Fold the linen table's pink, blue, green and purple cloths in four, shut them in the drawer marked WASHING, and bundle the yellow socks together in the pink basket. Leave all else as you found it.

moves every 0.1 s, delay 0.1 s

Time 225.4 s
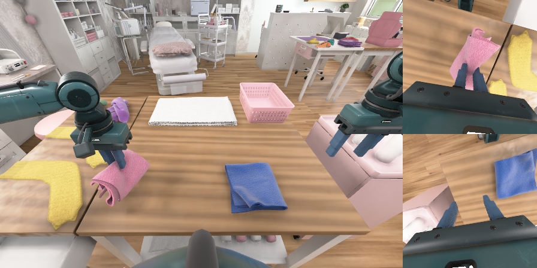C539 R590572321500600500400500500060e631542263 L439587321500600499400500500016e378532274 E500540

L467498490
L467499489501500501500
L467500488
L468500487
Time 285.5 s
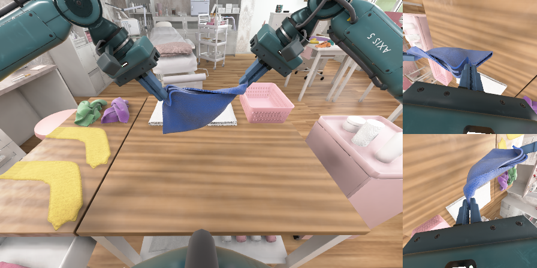C539 R528539356449581528415447499005e603536299 L475544349546585524411546509003e395528293 E500540

R502475499508505499500 L496467516507489496500
R502475499508504499500 L497469515507489497500
R501479499506503499500 L498474512506491497500
R500485499504502499500 L499482508504494498500
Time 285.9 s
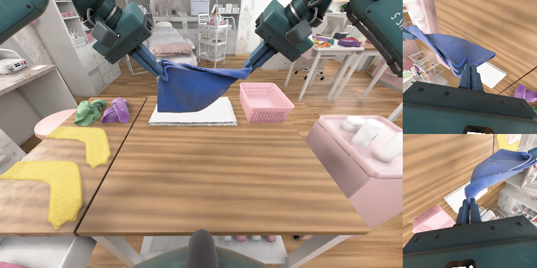C539 R528529356453578540414449499005e604531298 L473531355546580539413549501003e396523293 E500540

R500493499502501499500 L500491505502497499500
hold
hold
hold
hold
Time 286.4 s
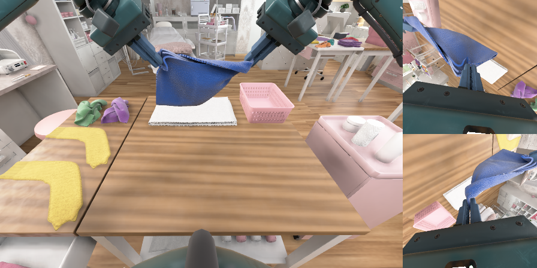C539 R528527355454578542414450499005e604530298 L473529356545579541413550500003e396522293 E500540

R501501498497499499500 L499501498497501500500
R502501496494497499500 L498501495493503501500
R503502494491495498500 L497501493490506502500
R505502492489494498500 L496500491487507502500e508493504
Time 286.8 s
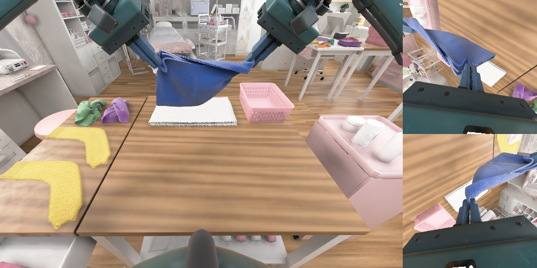C539 R529528354454582534413451499005e603529299 L473529354546583532413549499003e398522294 E500540

R505502490487494497500 L496501490486507502500
R504502490487494497500 L496501490486507503500
R504503491487494497500 L496501490486508503500
R505503491487493498500 L496501490486508503500
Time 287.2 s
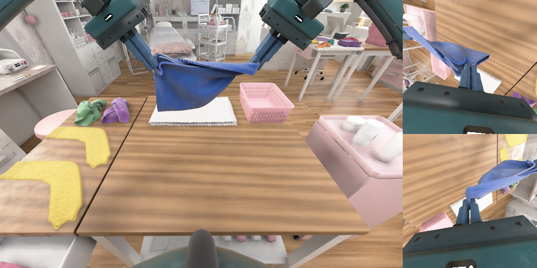C539 R531529350455588514411454500005e599527301 L471529350546589509411546499003e402520297 E500540

R505503491488493498500e494492502 L496502491486507502500
R505502491488494497500e494489501 L496502491486507502500
R504501493490495497500e495489500 L496501493489506502500
R504501495493497498500e497493500 L497501495492504502500
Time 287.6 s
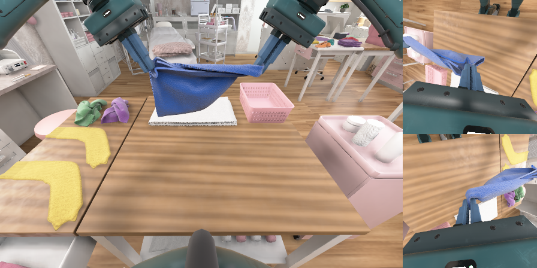C539 R532530346457590494410457500005e596523302 L470530346544589487410544500003e408519300 E500540

R503501497497498499500e500496499
hold
hold
hold
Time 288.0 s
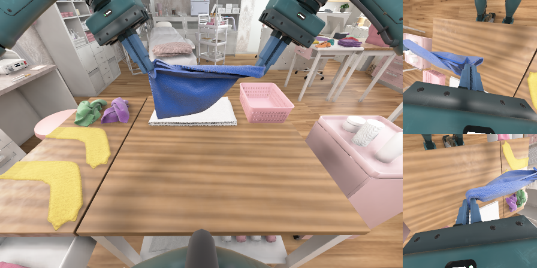C539 R533530346457590491410457499005e596522302 L470530345543589483410544500003e409519301 E500540

hold
hold
hold
R502476500500500499500e494475496 L497476501500499502500e509477497
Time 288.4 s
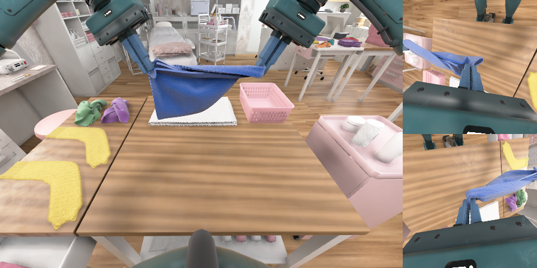C539 R533530346457590491410457499005e596522302 L470530345543589483410543500003e409519301 E500540

R503462502e491458491 L496464503499499503500e517463495
R504508509e503485493 L496509509e502490497
R504567516e517525498 L497567516e484527502
R503548508 L497548509
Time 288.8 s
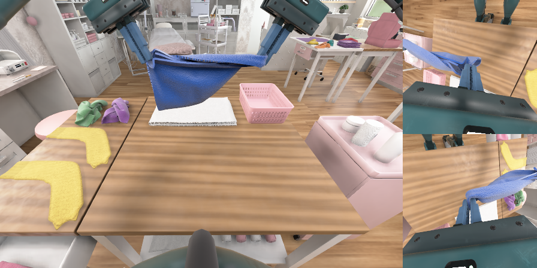C539 R533534349458590491410457499005e597518300 L469534349541589482409542499004e410516301 E500540

R503488490 L497488491
R503465483 L497465483
R502484492501500498500
hold
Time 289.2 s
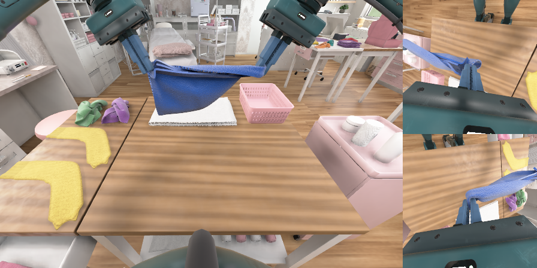C539 R533530346458590491409458499005e598516299 L469530345541589483409542499004e409514300 E500540

hold
hold
hold
L497500501
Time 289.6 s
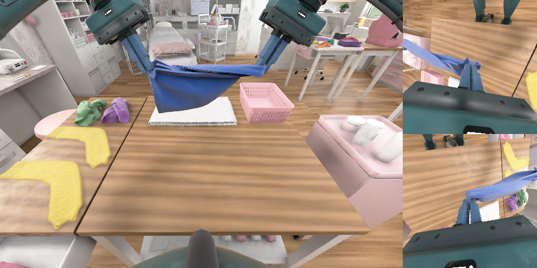C539 R533530346458590491409458499005e598516299 L469530345541589482409542499003e409514299 E500540

hold
hold
hold
hold
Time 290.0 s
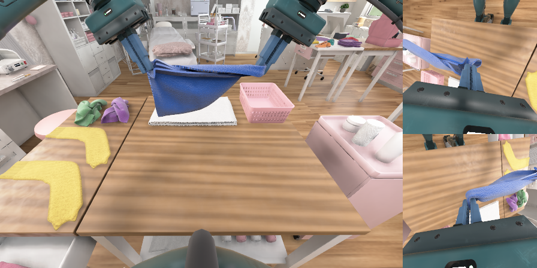C539 R533530346458590491409458499005e598516299 L469530345541589482409542499004e409514299 E500540

hold
hold
hold
hold
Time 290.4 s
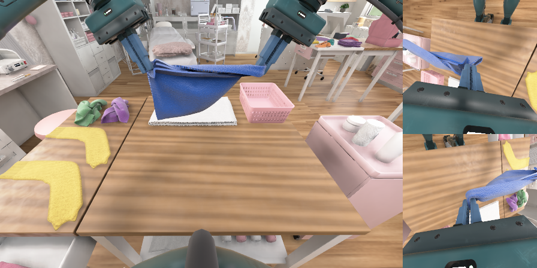C539 R533530346458590491409458499005e598516299 L469530345541589482409542499004e409514299 E500540

hold
hold
hold
hold
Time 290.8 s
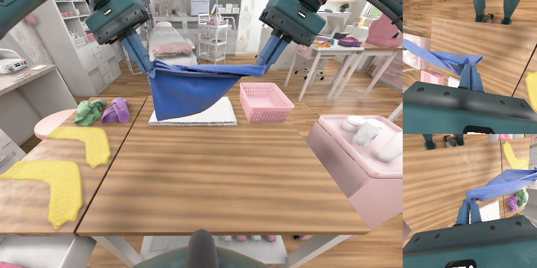C539 R533530346458590491409458499005e598516299 L469530345541589482409542499004e409514299 E500540

hold
hold
hold
hold
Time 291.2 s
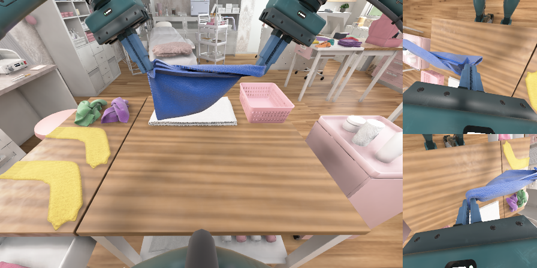C539 R533530346458590491409458499005e598516299 L469530345541589482409542499004e409514299 E500540

hold
hold
hold
hold
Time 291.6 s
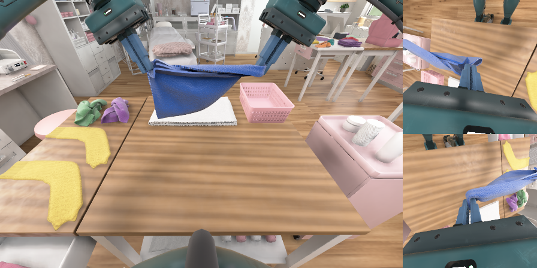C539 R533530346458590491409458499005e598516299 L469530345541589482409542499004e409514299 E500540

hold
R500500500500500500500
hold
hold
